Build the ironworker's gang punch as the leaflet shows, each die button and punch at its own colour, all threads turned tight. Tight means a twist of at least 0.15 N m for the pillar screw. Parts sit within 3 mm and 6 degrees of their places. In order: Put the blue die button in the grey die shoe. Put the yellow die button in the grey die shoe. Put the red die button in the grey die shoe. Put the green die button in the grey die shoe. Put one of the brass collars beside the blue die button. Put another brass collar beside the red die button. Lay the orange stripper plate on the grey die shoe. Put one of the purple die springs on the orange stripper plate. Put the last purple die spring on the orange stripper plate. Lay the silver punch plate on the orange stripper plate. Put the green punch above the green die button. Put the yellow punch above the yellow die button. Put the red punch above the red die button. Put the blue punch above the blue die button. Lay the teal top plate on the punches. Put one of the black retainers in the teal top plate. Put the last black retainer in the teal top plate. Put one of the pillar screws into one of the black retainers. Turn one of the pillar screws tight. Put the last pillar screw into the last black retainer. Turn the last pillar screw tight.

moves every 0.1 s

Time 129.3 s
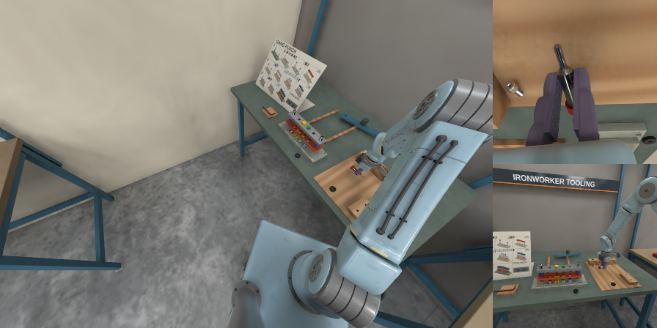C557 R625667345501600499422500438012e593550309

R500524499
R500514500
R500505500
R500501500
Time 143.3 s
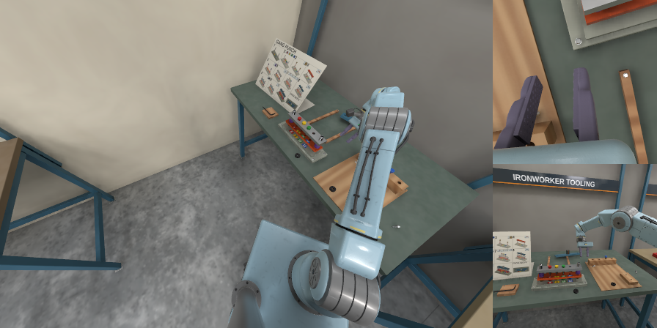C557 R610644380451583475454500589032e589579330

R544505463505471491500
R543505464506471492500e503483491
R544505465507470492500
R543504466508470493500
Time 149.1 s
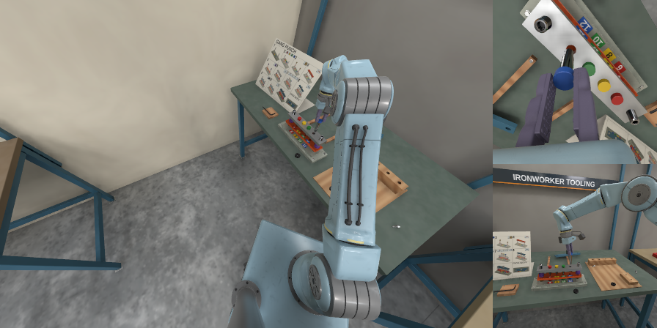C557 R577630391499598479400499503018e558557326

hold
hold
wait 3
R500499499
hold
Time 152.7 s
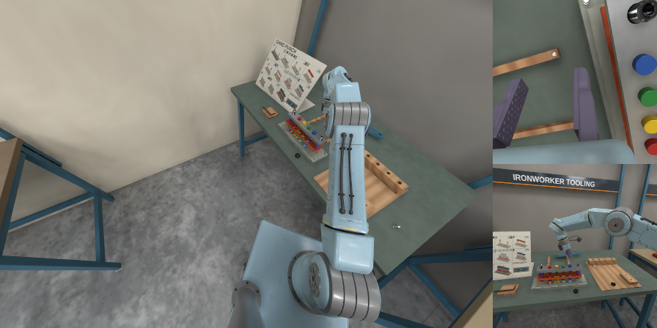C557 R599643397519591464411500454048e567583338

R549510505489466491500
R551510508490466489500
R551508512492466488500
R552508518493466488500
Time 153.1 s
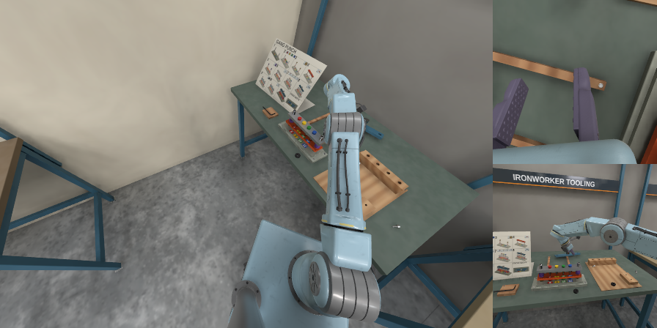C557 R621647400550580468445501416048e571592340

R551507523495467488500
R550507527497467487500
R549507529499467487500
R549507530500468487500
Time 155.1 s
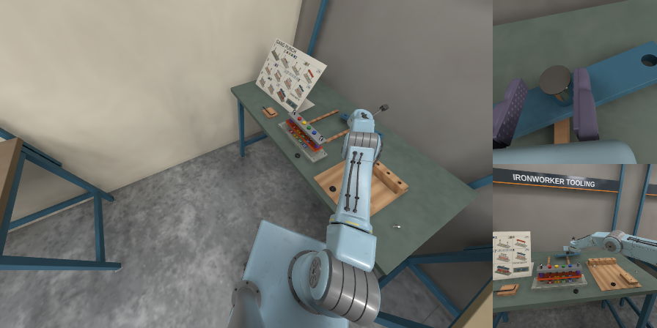C557 R670661426574548548554501416048e592608336

R500517500
R499511502
R499507502
hold
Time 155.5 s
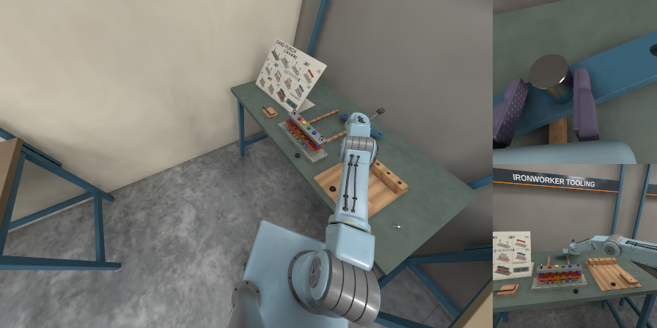C557 R669666426574548548554501416048e592613336

hold
R500500500500500500460
R500500501500500500460
R500500501500500500460
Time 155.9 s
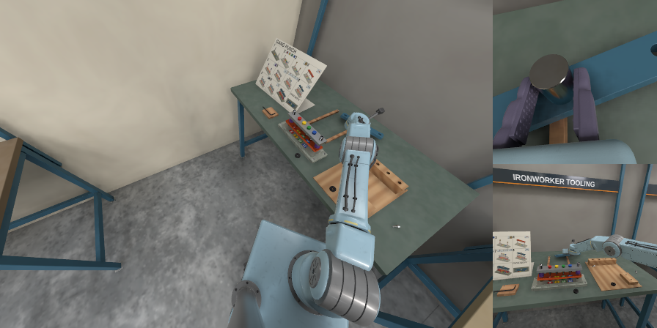C557 R669666427574547548554501416031e593614336

R500500500500500500464
hold
hold
hold
hold
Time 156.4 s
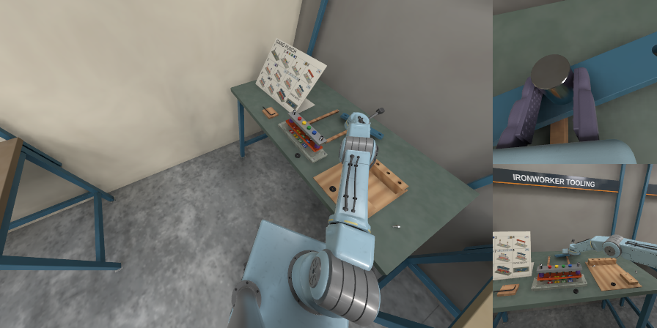C557 R669666427574547548554501416031e593614336

R499496499
R498490497
R493479494
R486467492501501499500
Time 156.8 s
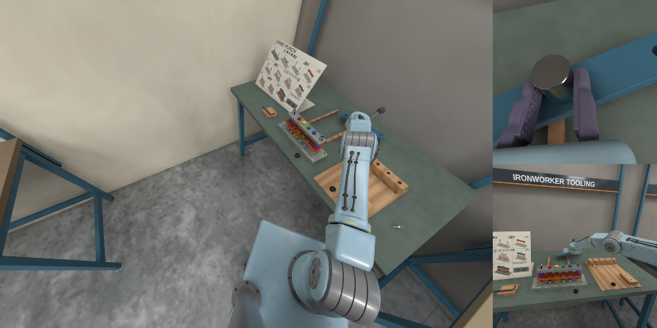C557 R667663424574548547554500416031e590608336

R471465491503503498500
R457468488503505497500
R450471488503506496500
R450472488504506495500
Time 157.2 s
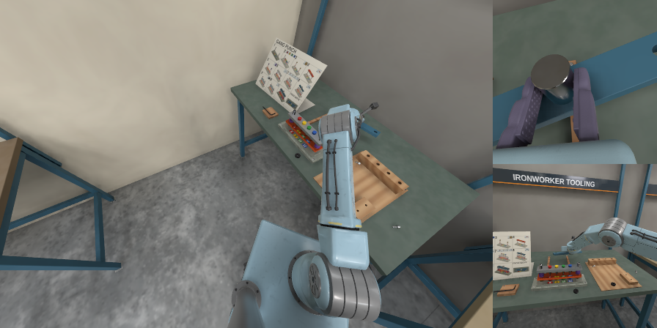C557 R652653420578545543549500413031e567592341

R451476489504506495500
R451476490503507496500
R451475489503507496500
R450476488504506495500
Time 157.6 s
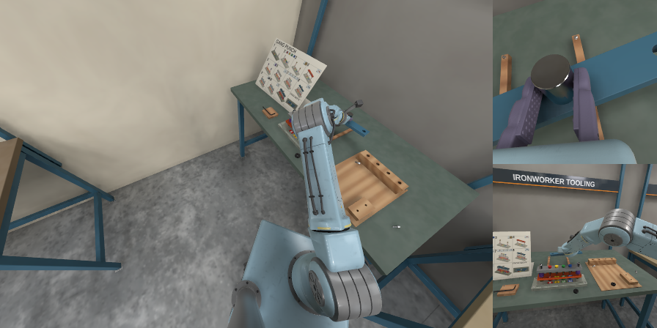C557 R630646414584540537540499408031e545584340

R450477489503506495500
R450477489503506495500
R451476488503506495500
R450477488503506495500
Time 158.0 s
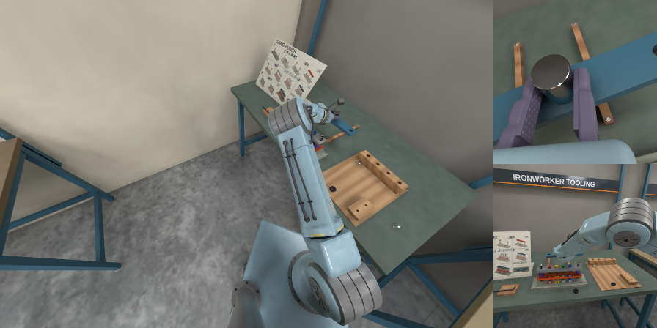C557 R606638408590533529531498405031e527579335

R453478489503506496500
R459480491503505496500
R469484493503504496500
R481488496
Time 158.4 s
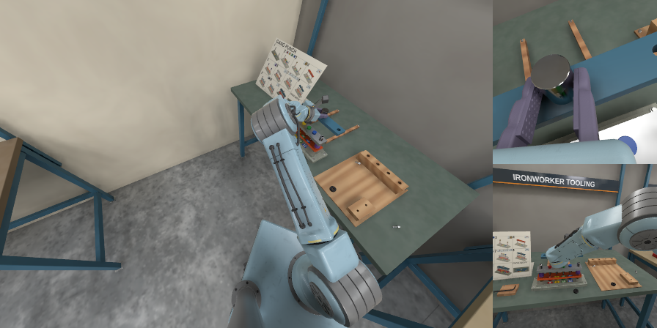C557 R590632404593529523525499403031e515575329

R492491498
hold
R499495499501501499500
hold
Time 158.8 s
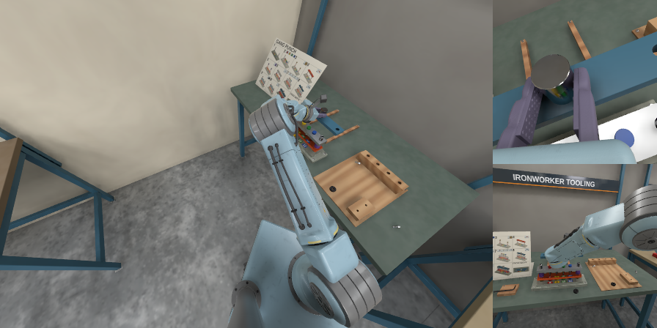C557 R589631404593528522524499403031e514575328

R499496500502500499500
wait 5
R499496499
hold
hold
hold
R494497498
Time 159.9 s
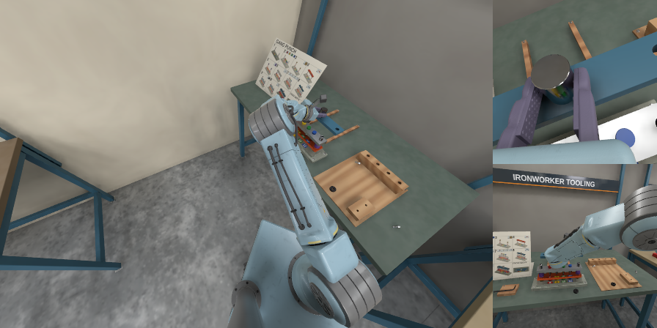C557 R589631404593528523524500403031e513575328

R486498496
R477499494
R472500493
R473502493
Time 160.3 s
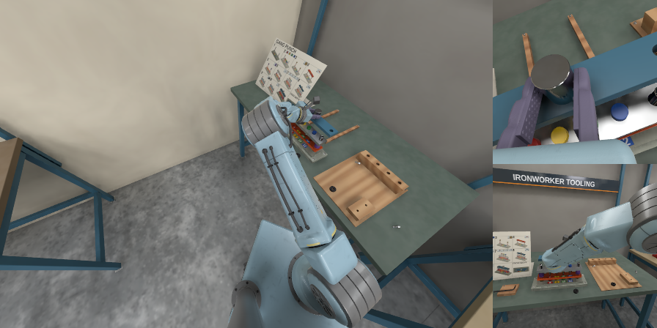C557 R580632402593528523524500403031e508574326

R477504493
R488506496
R496507499
R500506500
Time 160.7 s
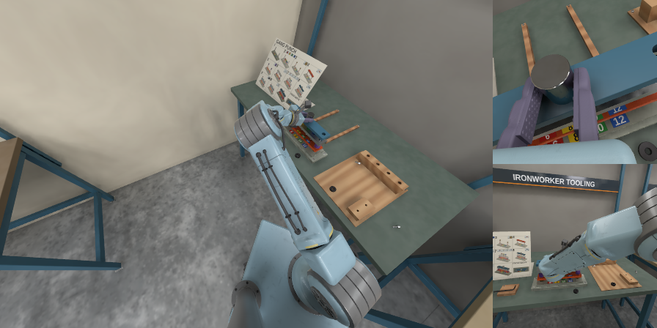C557 R574635400593528523524500403031e505576325

R500505499
R499504499
R500504499
hold
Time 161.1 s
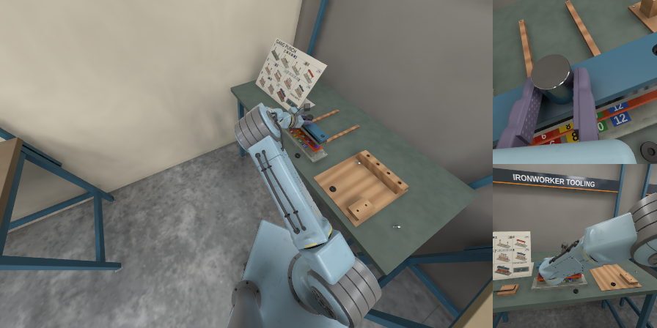C557 R574639400593528523524500403031e504579325

R499498499
hold
hold
R500500500500500500511
hold
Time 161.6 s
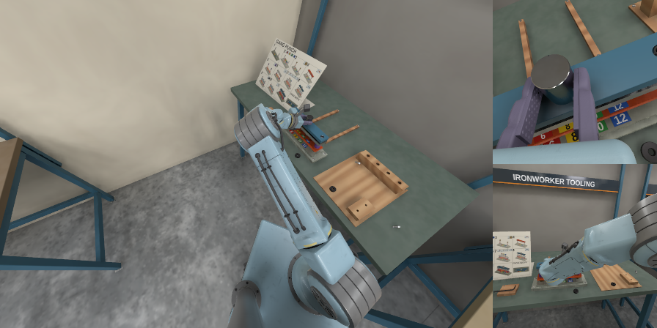C557 R574639400593528523524500403031e504579326

hold
hold
R499499499
R500494497
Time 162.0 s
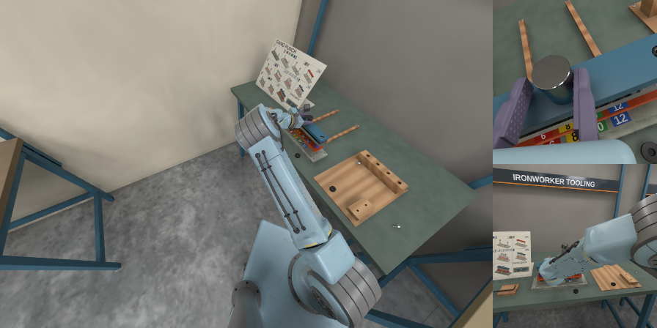C557 R574639400593528523524500403042e504579326

R501484497
R501474499
R498473493499502506500
R495480482497505515500
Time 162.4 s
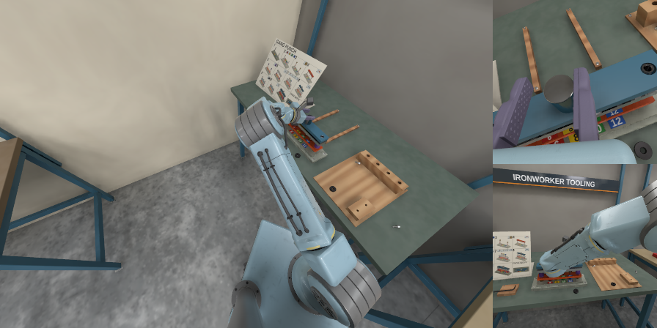C557 R575631399593529523524500403042e506570322

R492490471496508524500
R489500466495510529500
R487508463496510533500
R486514462497511534500
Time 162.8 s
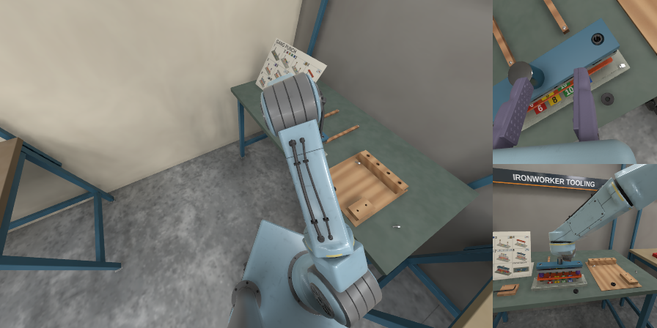C557 R570629384574567508510501400042e521549314

R486522466498510530500
R488535473499508525500e527488497
R492545482500506518500
R496550491500503509500
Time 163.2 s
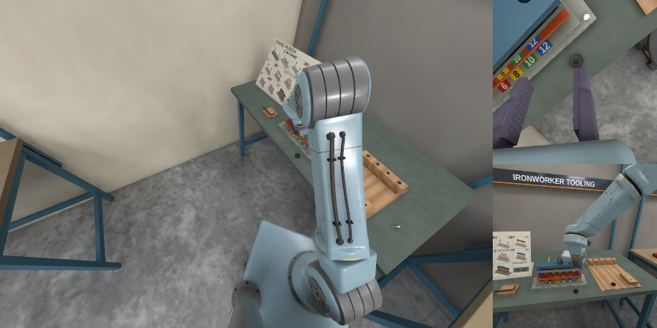C557 R565643373545589499498500400042e532543313

R498549496
R499545499
R500535500
R500524500
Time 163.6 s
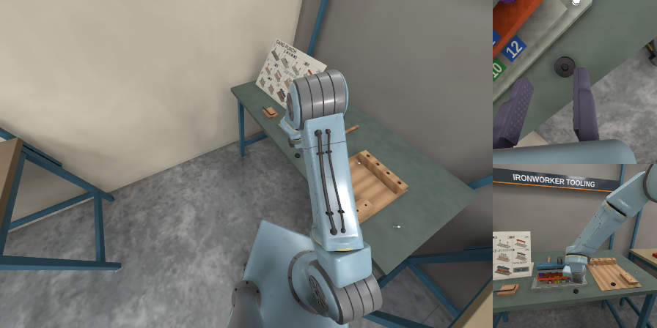C557 R565662372543590499497500400042e531553321

R500512500
hold
hold
hold
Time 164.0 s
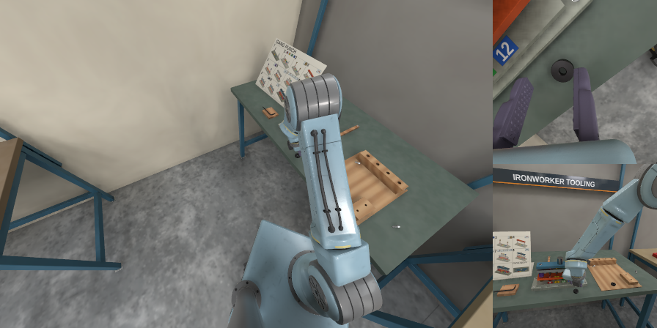C557 R565665372543591499497500400042e531555323

R500506501
R499512501
R499518502
R499521502
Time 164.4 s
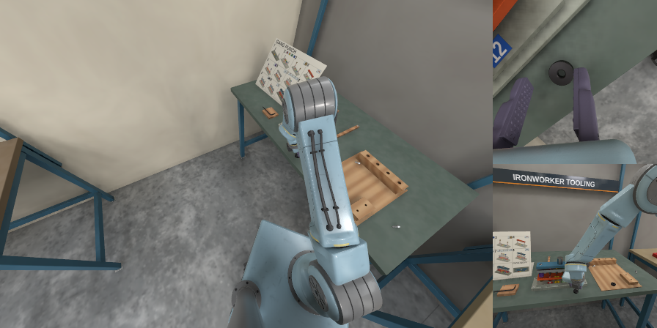C557 R564669372543591499497500400042e530559325

R500517502
R500512502
hold
hold
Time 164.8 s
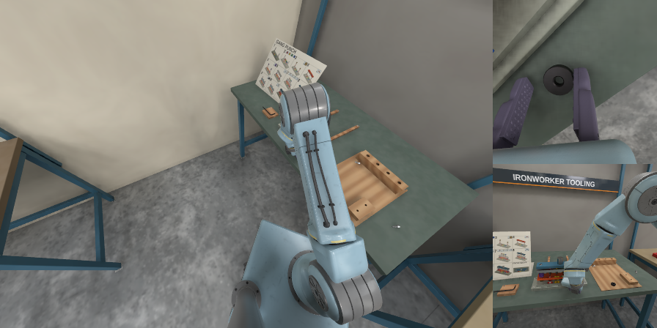C557 R564676373543590499497500400042e530563328

R500500500
R500500500500500500460
R500500500500500500460
R500500500500500500460
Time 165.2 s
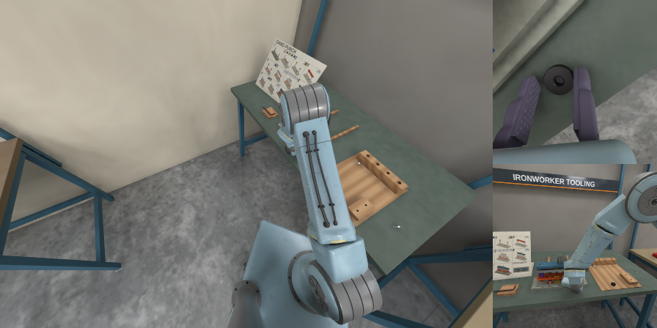C557 R564676373543591499497500400029e530563328

R500500500500500500465
hold
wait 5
R500501501
hold
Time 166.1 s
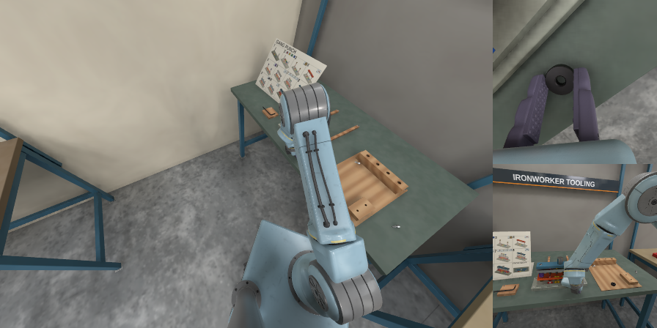C557 R564676373543590499497500400026e530563328

hold
hold
R500495500
R500488500
R500475500
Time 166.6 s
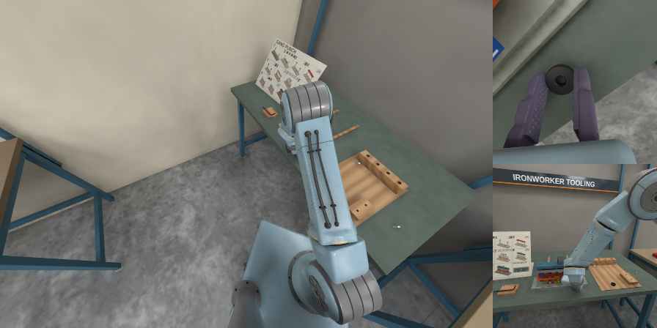C557 R564673373543591499497500400026e530561327

R500463500e502476483
R500453500e503471479
R500449501e506470477
R500447505500498500500e508472477
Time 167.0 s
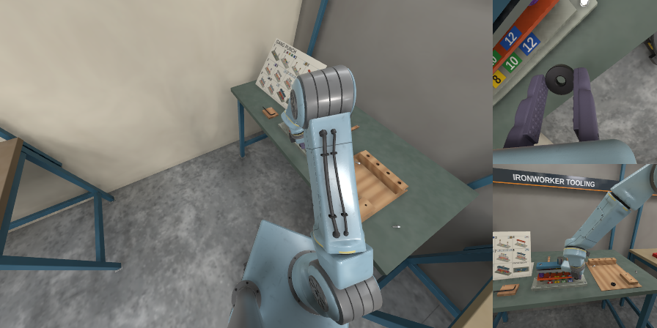C557 R564654373542591499497501400026e532549318

R500451511499496500500e508479482
R499457524499491500500
R499467535500487500500
R500478543500484500500
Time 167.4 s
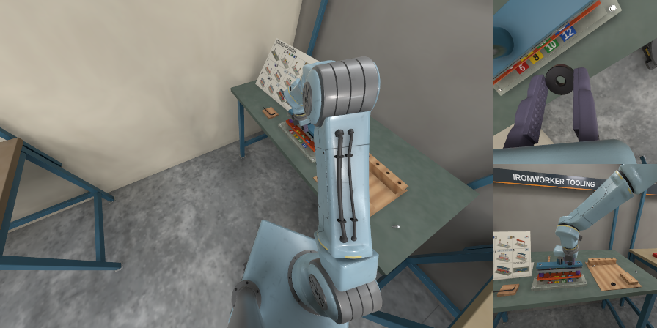C557 R564634385542591505513500401026e536543313

R499487547500482500500
R499492548500481500500
R499493547501482501500
R499494546501482501500
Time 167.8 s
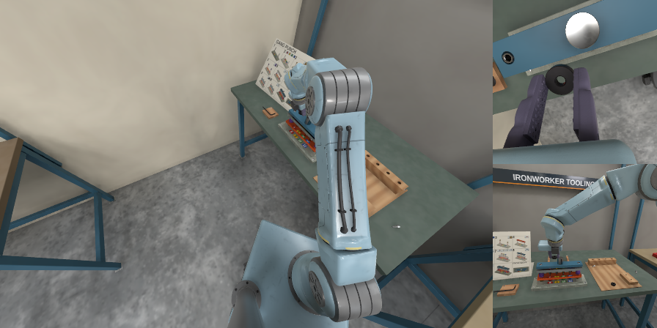C557 R563629406538591517540500408026e541551321

R499495546500482500500
R498498543500483500500
R499502539501485500500
R500508524501491500500
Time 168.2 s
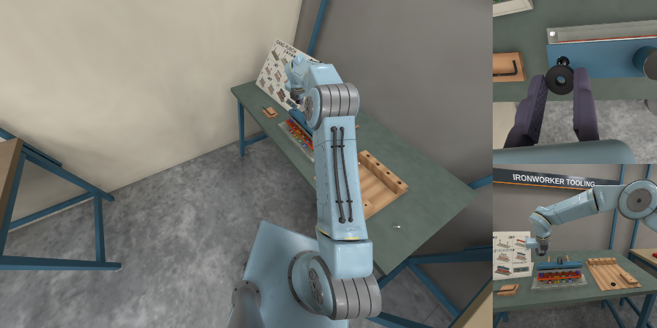C557 R563629424533591525560500420026e546564330

R499512509500496500500
R499509502
hold
hold
hold
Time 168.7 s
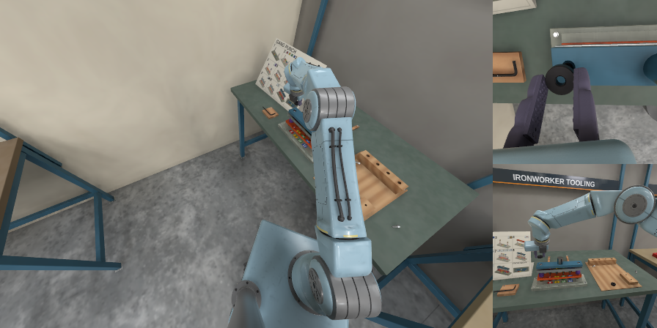C557 R562632425533591526562500421026e547567332

R500506500
R500513500
R500520500
R500522500
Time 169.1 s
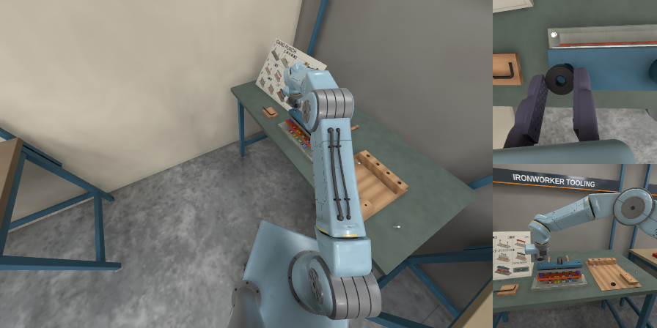C557 R562637425533591525562500421026e547569333

R500517500
R500510500
hold
hold
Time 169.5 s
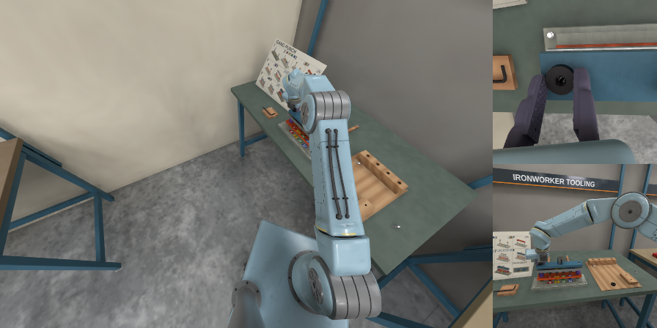C557 R562642425533591526562500421026e547571334

hold
R500500500500500500510
hold
hold
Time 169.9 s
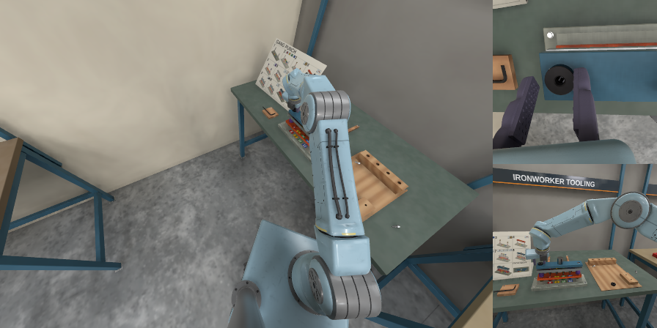C557 R562642425533591526562500421036e547571334

hold
R501497499
R501490499
R501478499500500500504
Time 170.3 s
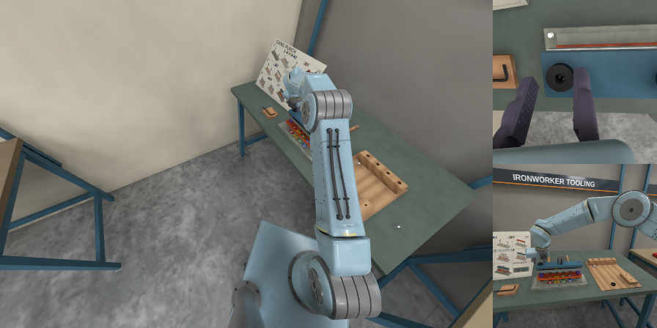C557 R563639424533591525562500421036e547570334

R500465499
R502457494500504501500
R506457484499511501500
R510472471499521501500
